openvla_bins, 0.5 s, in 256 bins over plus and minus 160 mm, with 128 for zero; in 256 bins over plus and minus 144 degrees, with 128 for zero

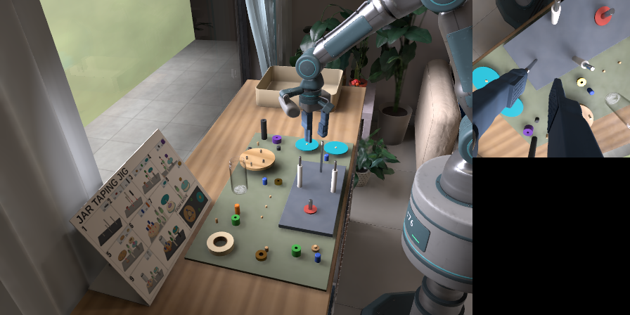R 238 -65 1260, 9 83 55, -93 27 -26, 36. Base. Camera 856, -8 -82 -57

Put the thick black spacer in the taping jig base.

84 95 207 128 128 128 102 128 128 128
